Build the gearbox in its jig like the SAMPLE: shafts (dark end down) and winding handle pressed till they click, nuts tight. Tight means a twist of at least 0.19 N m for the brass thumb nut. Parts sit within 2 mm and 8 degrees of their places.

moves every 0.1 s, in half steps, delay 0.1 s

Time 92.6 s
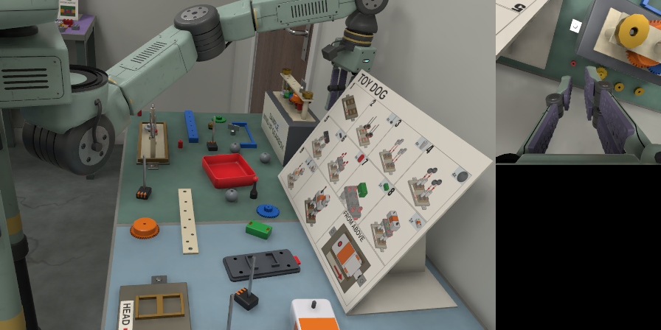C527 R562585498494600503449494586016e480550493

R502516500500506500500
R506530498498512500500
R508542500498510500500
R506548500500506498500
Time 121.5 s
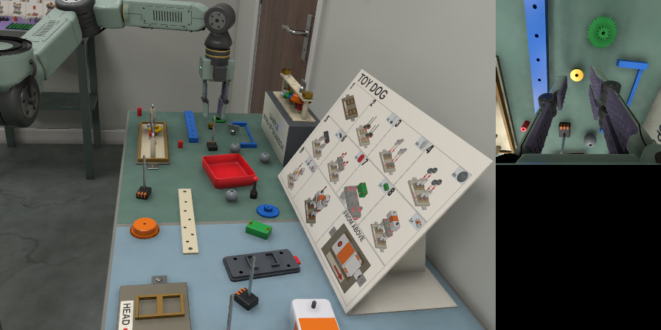C527 R488611539500600500596500527029e398557546

R498500500
R498502500
R496512500
R496524500
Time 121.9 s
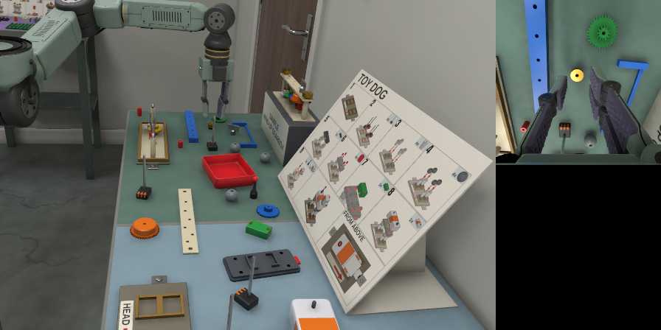C527 R487612539500600500596500528029e398558546

R496526500
R498524500
R500520502
R500516500
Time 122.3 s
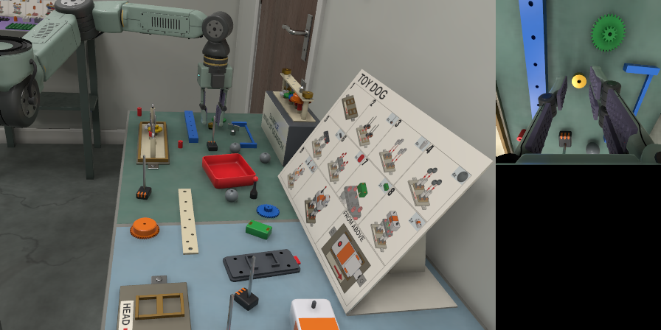C527 R487617539500600500596500528029e397560547

R500508500
R500502500500500500471
hold
hold
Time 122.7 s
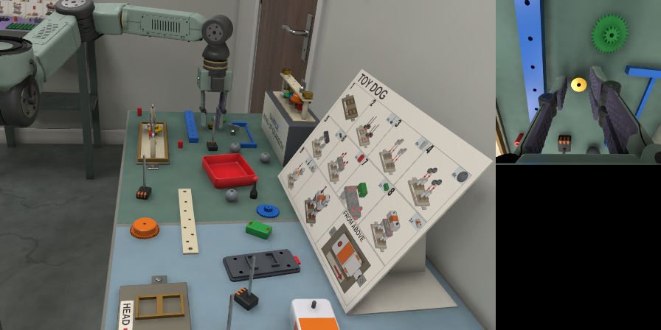C527 R487618539500600500596500527026e397560547

hold
hold
hold
hold
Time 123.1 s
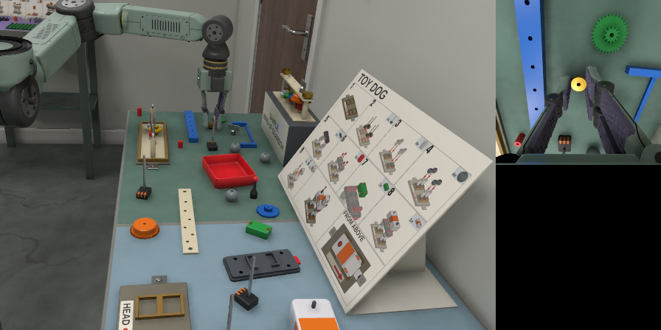C527 R487618539500600500596500527018e397560547

hold
R498498500
R492486498
R482468495
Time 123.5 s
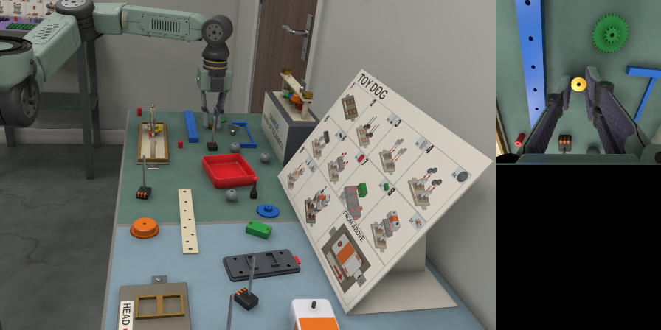C527 R486617539500600500596500527018e396560547

R462448490
R443436485500500500500
R429424479500502500500
R423424475498504500500e432472489
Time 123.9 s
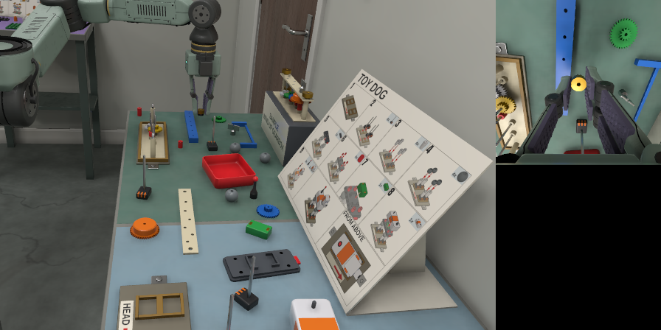C527 R475604536501600501596499527018e385553545

R417440470498508502500
R411460466498510502500
R418480464500510502500
R429498469500508502500
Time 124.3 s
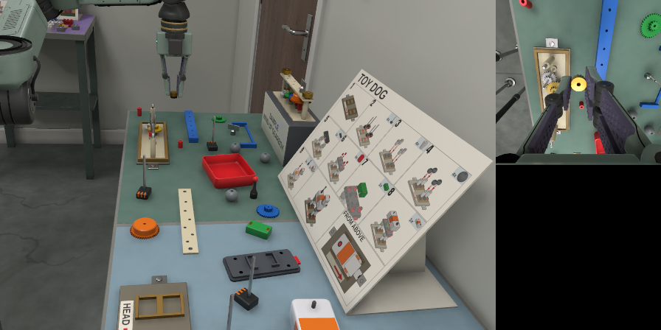C527 R457594529501600501598499521018e369550542

R451516478498506502500
R472528489498504502500
R490530496
R498522498
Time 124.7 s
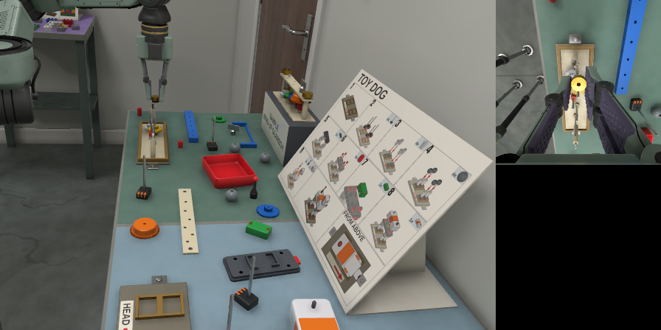C527 R450599525500600500598500518018e362552541

R500512500
hold
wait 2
R498502500
R498506498
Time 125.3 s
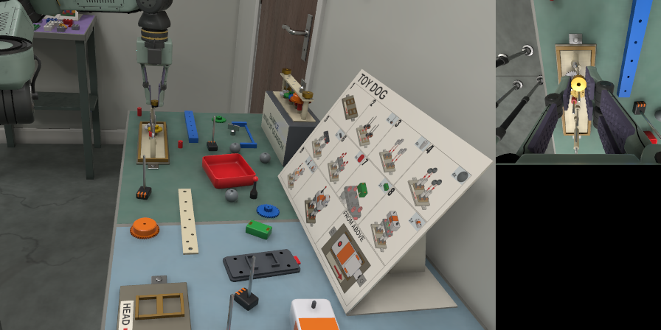C527 R450600525500600500598500518018e362553542

R498508498
R500510500
R500510502
R500512500
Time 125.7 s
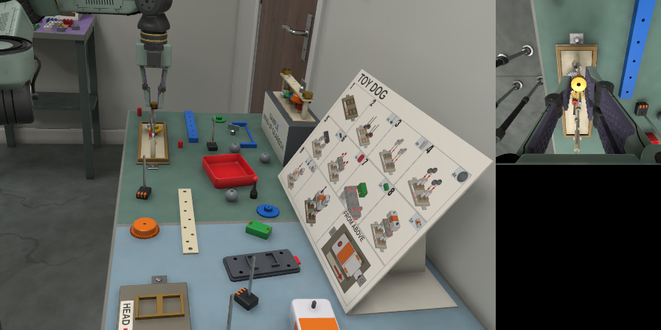C527 R450602525500600500598500518018e362554542

R500520500e500516506
R500528500
R500530500
R500528500
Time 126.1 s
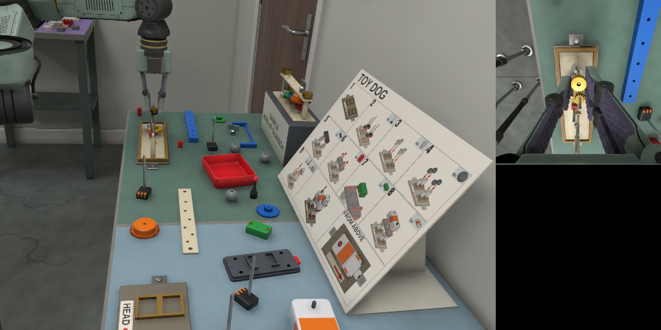C527 R450607525500600500598500518018e362557543

R500524500
R500520500
R500518500
R500516500
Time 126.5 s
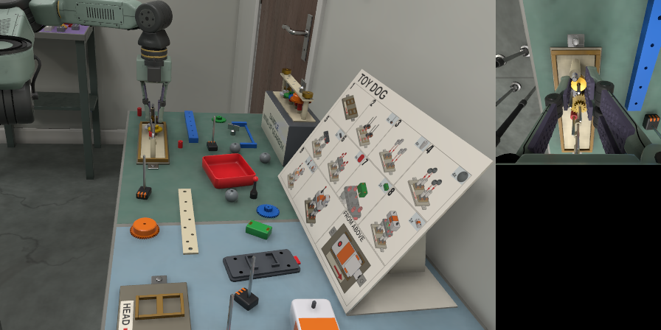C527 R450612525500600500598500518018e361559543

hold
hold
R500502500500500500510
R500502500500500500508
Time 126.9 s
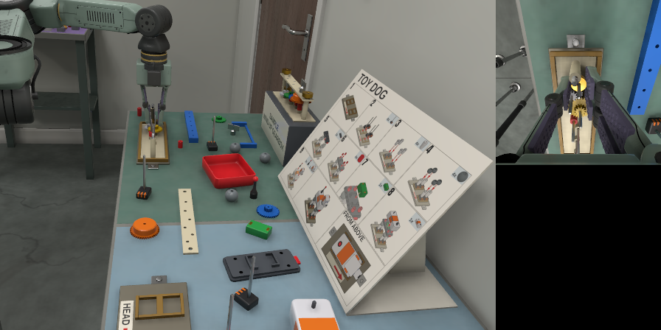C527 R450614525500600500598500518018e361560544

hold
hold
R500496500
R500480500
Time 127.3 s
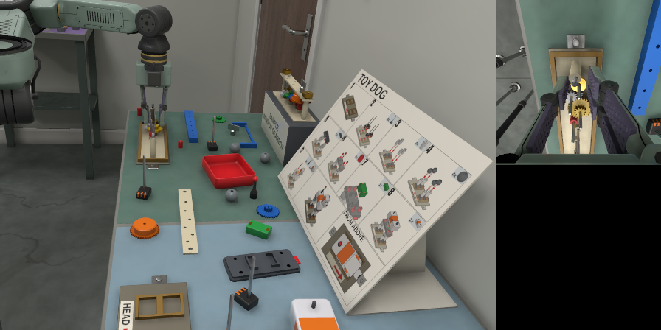C527 R450614525500600500598500518026e361560544

R500462500
R500450500
R500446500500504500500
R502454494498518500500
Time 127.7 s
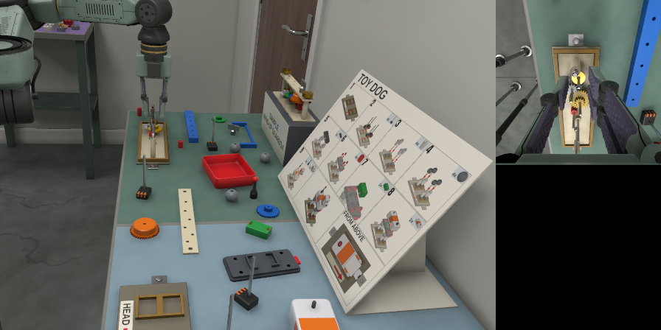C527 R450605525500600500598500517026e362555542

R507466484500532502495
R520474467500548502500
R532482451500556500500e553510516
R547500440500554500500
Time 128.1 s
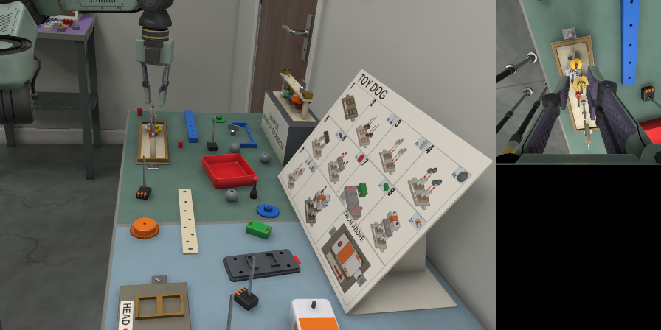C527 R453598520500600500599500489021e369555544

R557518438500546500500
R556534446500542500500
R546544462500538500500
R535542476498532500500
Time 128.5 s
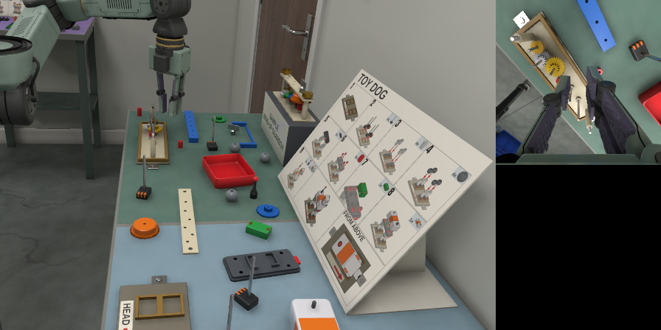C527 R464603508500600501590501456021e385557547

R529536483498524498500
R518526491500516498500
R510516494500510498500
R506508496500506500500
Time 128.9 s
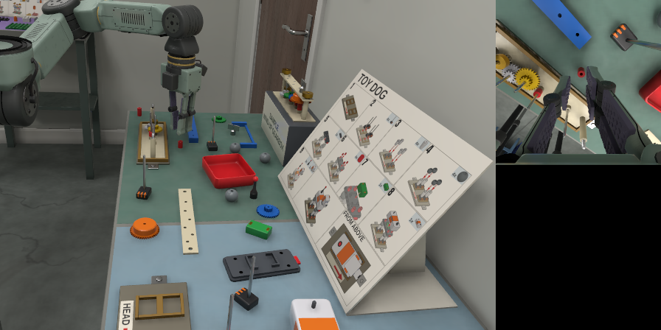C527 R469609505500600500582500442021e390561548

hold
hold
hold
R498508502500512498500
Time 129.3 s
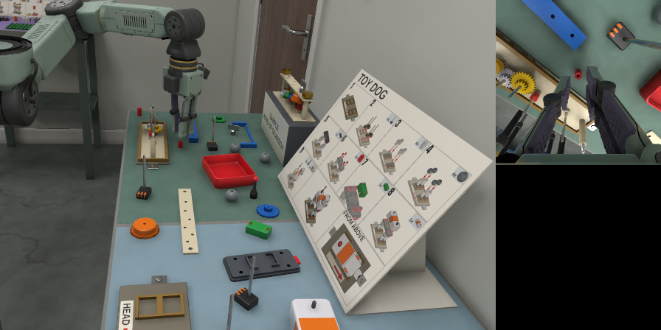C527 R470610505500600500580500440021e391561548

R498520502500522498500
R500528502500518500500
R500530500500510500500
R500528500500504500500
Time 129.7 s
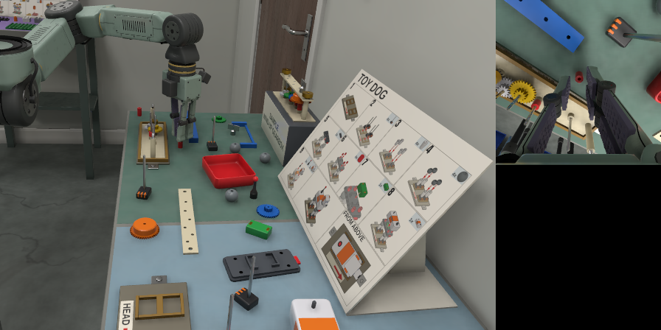C527 R470615505500600500573500431021e391565549

R500522500
R500514500
R500504500500500500479
hold
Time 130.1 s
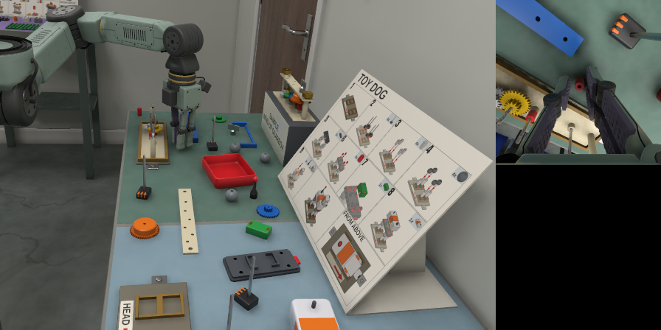C527 R470619505500600500572500431021e391567549

hold
hold
hold
hold
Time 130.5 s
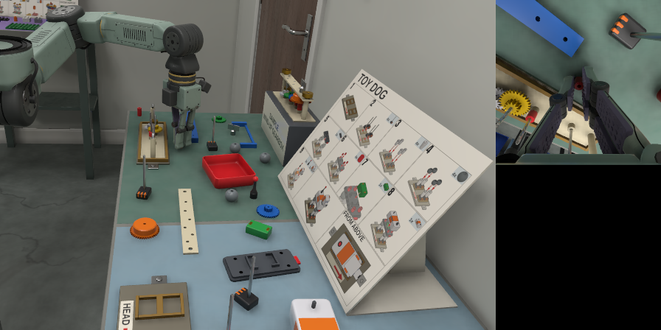C527 R470619505500600500572500431010e391566549

hold
hold
R500496500
R500480498500498500500
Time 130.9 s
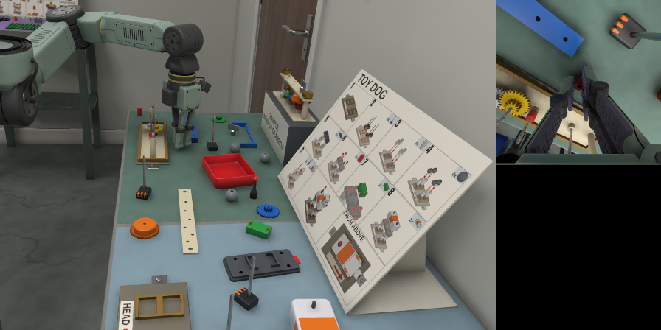C527 R470619505500600500572500431009e391566549

R498460496500492500500
R490438492500478500500
R479424487500466500500e484456489
R453420486500468500500e462458488
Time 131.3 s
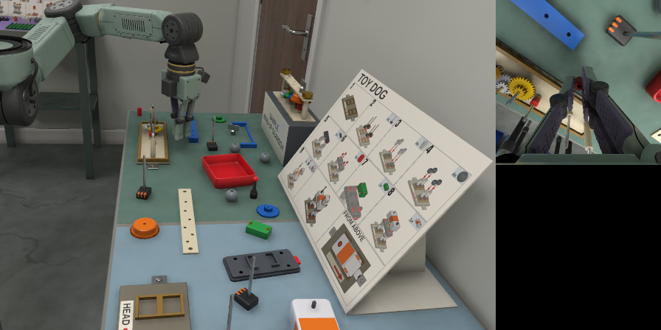C527 R468609504501600500579500439009e389559547

R432426489500472502500e443462487
R440454495498466502500
R456482498498456502500
R474506499498460502500
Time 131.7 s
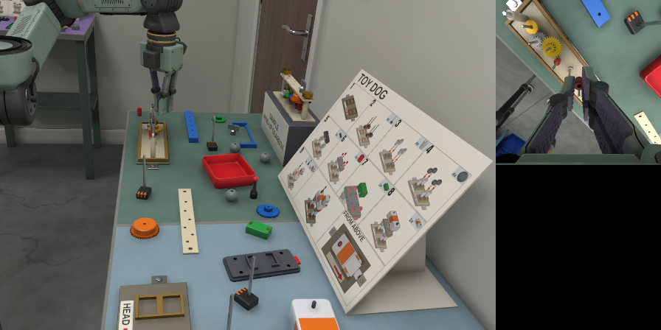C527 R456595502501600500592499462009e377552544

R488516499500472502500
R496520500500486500500
R500520500500496500500
R500514500
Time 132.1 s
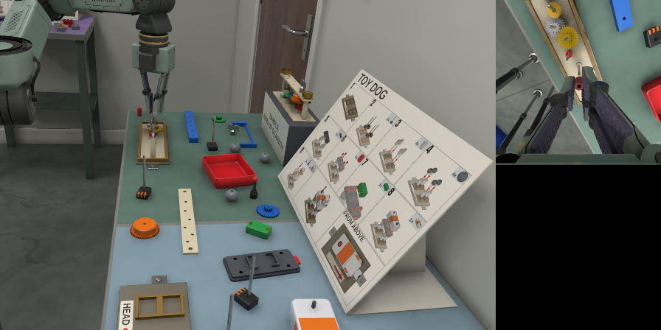C527 R454599502500600500598500479009e375551544

hold
hold
hold
R500506500
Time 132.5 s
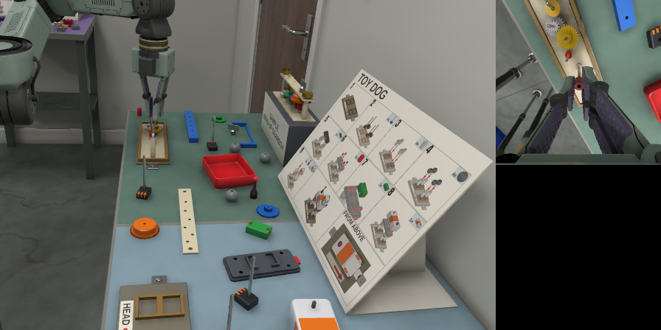C527 R454600502500600500598500479009e375552544

R500512500
R500514500
R500512500
R500512500
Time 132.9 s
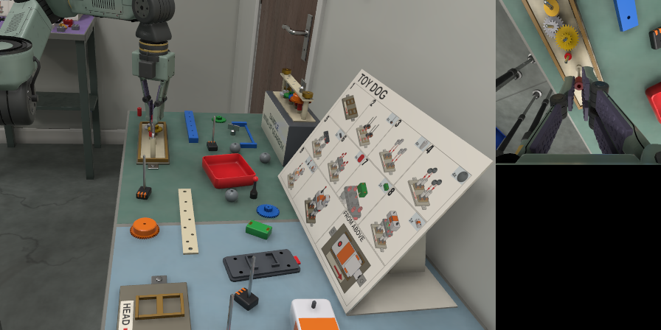C527 R454603502500600500598500479009e375552544

R500514500
R500520500
R500528500
R500530500
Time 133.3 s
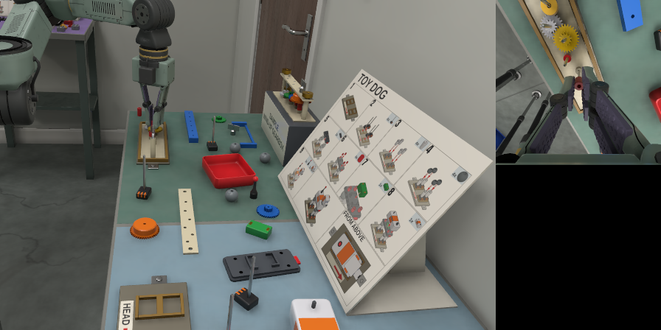C527 R454607502500600500598500479009e375554545

R500528500
R500524500
R500520500
R500518500
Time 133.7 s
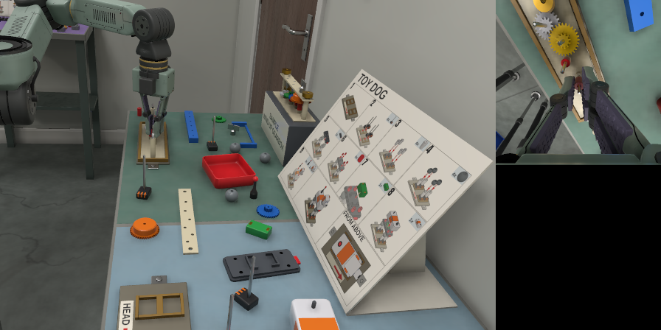C527 R454613502500600500598500479009e375556545

R500514500
R500508500
hold
hold
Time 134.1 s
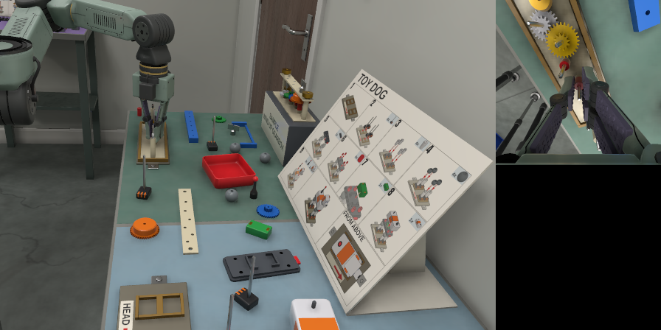C527 R454614502500600500598500479009e375557546

R500500500500500500510
R500500500500500500508
hold
hold
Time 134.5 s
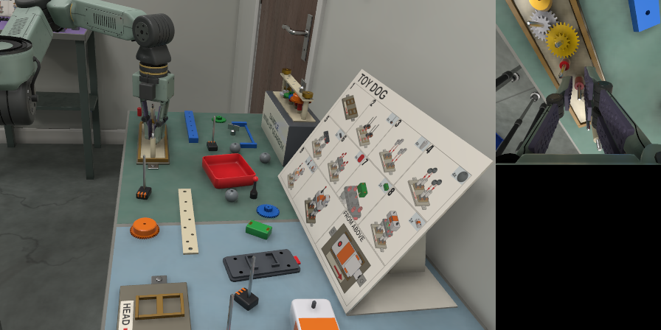C527 R454614502500600500598500479017e375557546

R500498500
R500480500e502498500
R500458500
R500444500
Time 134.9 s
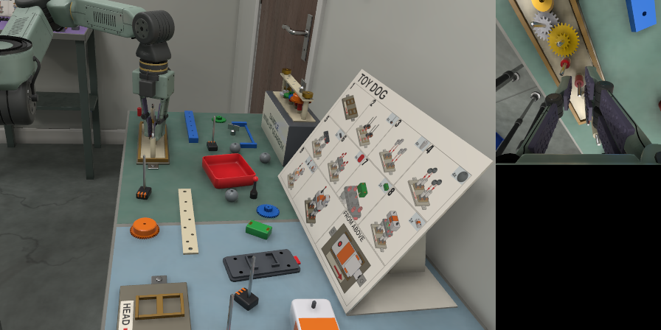C527 R454610502500600500598500479017e375556545

R498440504
R489444528500498500500
R478448555500496500504
R462456584500494500500
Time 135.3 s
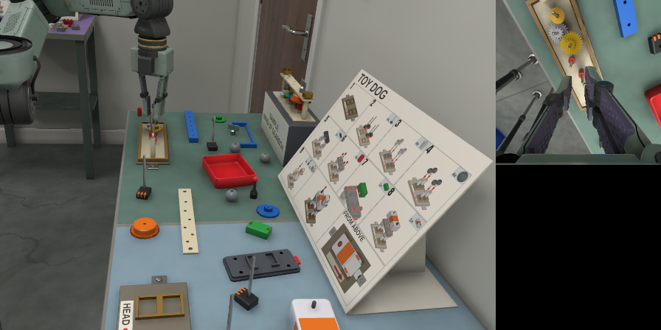C527 R451597507501600500598499480017e369553543

R451466604
R447492614500500502500e421512478
R449520612500504502500e429512477
R459542604502506502500e441506477
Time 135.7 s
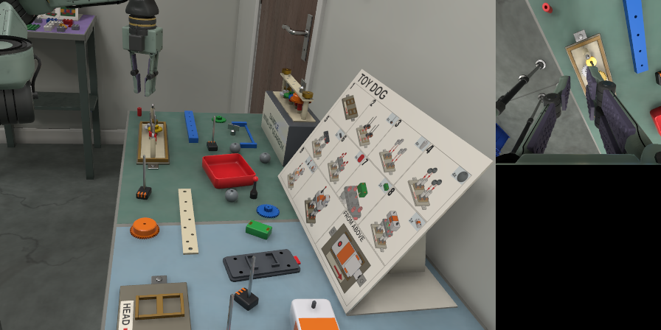C527 R441595531500600499598499481021e353556539

R470554595502506500500e459510484
R479554577502506500500e476522495
R485546559e488530503
R492536542502504500500
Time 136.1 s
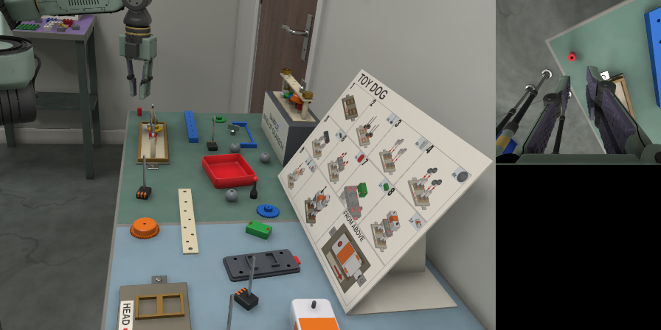C527 R435606548500600499597499477021e347561538

R497524526
R500512510
R500504502
hold
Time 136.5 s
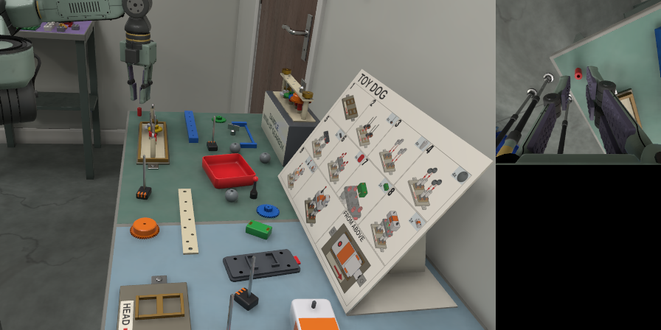C527 R435609551500600500597500476021e346563538

hold
hold
hold
R502500500
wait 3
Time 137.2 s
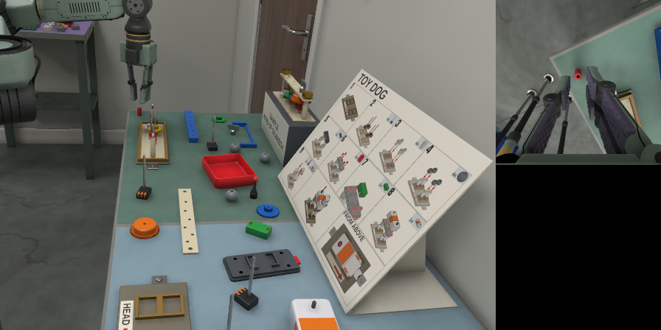C527 R435609551500600500597500476021e346563538

R500514498
R498530498
R498532498
R500526500
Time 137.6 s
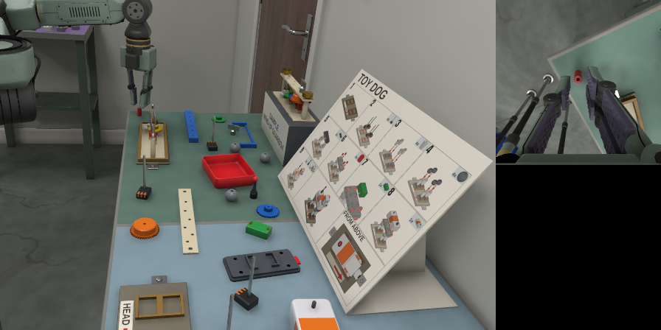C527 R435614551500600500597500476021e346565539

R500524500
R500522500
hold
R500504500500500502479
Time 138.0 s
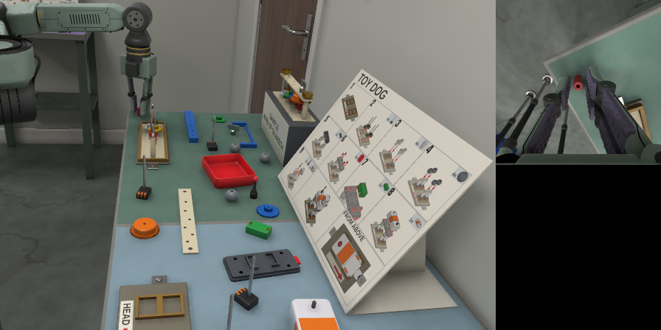C527 R435618551500600500597500476021e345567539

R500500500
hold
hold
hold
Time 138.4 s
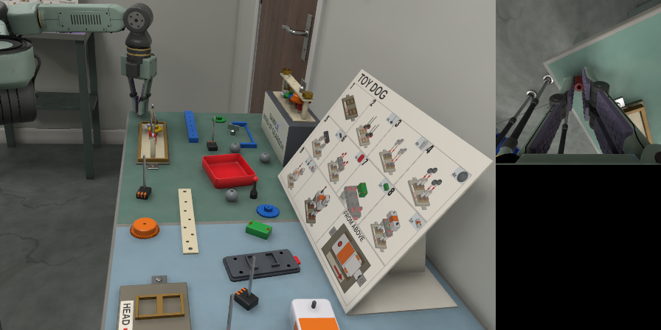C527 R435618551500600500597500476010e346567539

hold
hold
hold
R500496500
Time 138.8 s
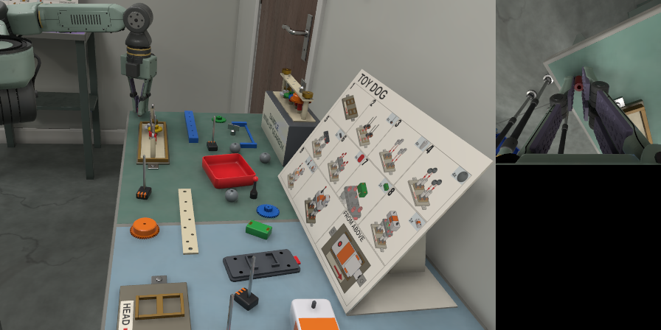C527 R435618551500600500597500476009e346567539

R500478496
R504456490502496500500
R515434469500488500500
R524422445500480500500
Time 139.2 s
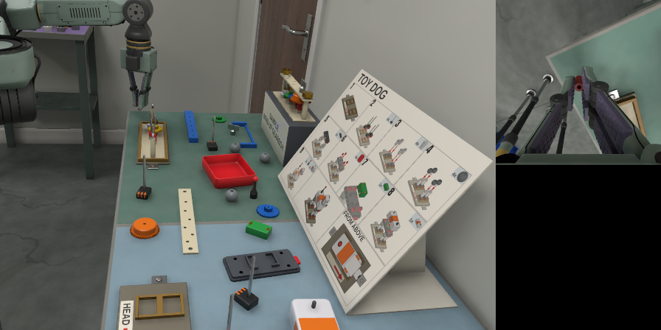C527 R435611549500600501598500478009e346564539

R531420425500478500500
R532428411498482500500
R529446397498496500500
R525466387498514500500
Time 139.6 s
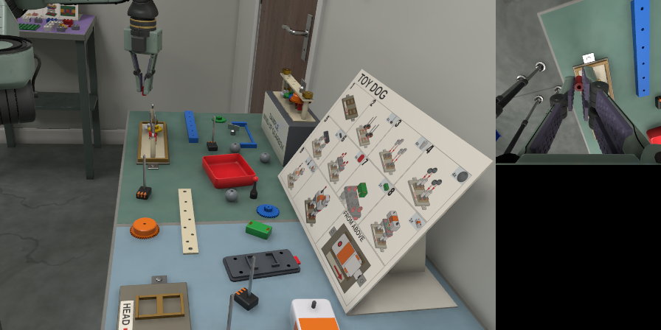C527 R442595532500600501600500492009e352551537

R529488385498524500500e553494516
R535502385498526500500e577516531
R539508396498524500500e583506526
R536508410498518500500e574486511
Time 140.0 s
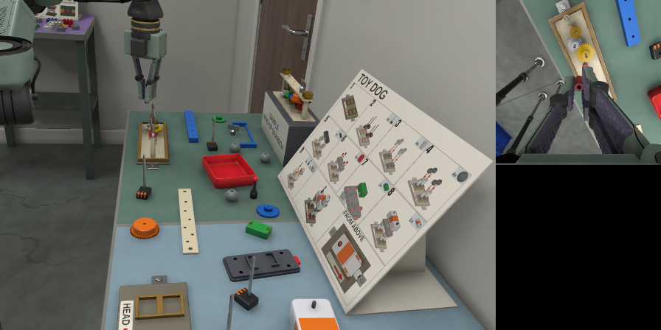C527 R449592508500600501597501475009e364548540

R529508427498514500500e562486505
R522510449498510500500e552506510
R513514473e537524516
R504518490e519530515
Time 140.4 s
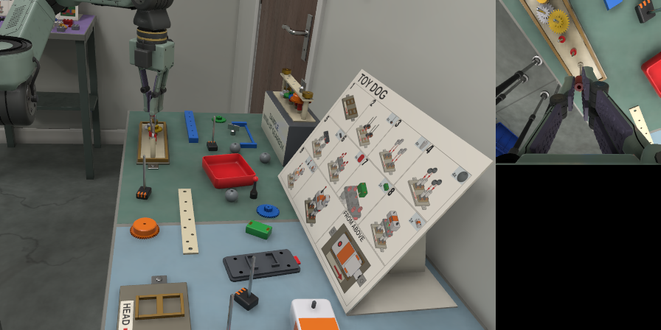C527 R455594494500600501594501466009e379546542

R500514500
hold
hold
hold
R500508500
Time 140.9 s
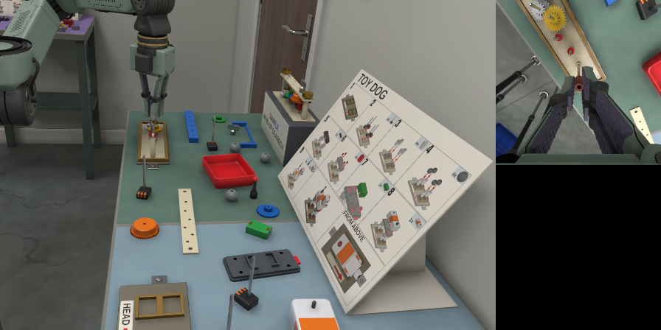C527 R455597493500600501594500466009e381550544

R500514500
R500514500498500500500
R500512500
R500510500
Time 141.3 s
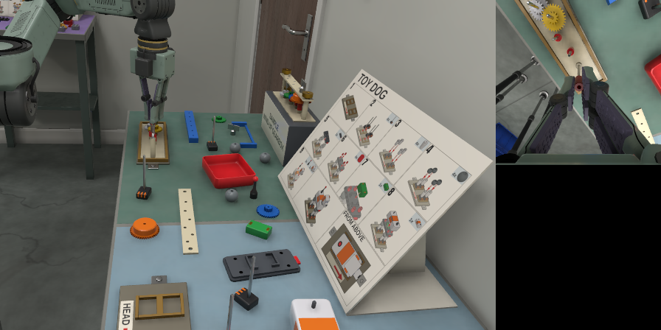C527 R455599493500600500594500466009e381551544

R500512500
R500520500
R500528500
R500530500
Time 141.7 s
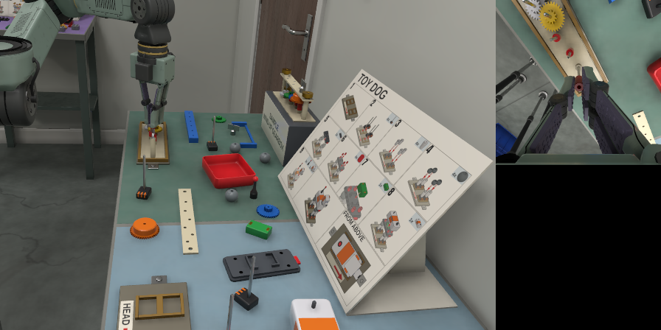C527 R455603493500600500594500466009e381552545

R500530500
R500528500
R500524500
R500520500
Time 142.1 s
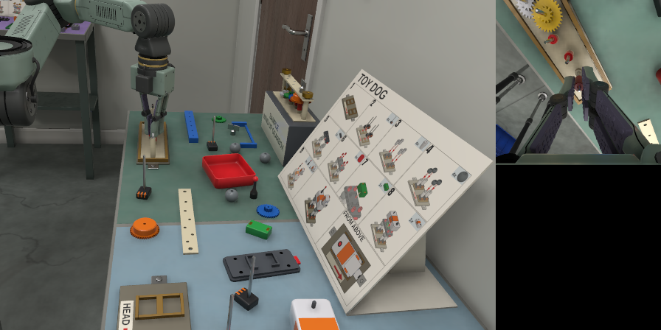C527 R455609493500600500594500466009e381555546

R500518500
R500516500
R500514500
R500508500
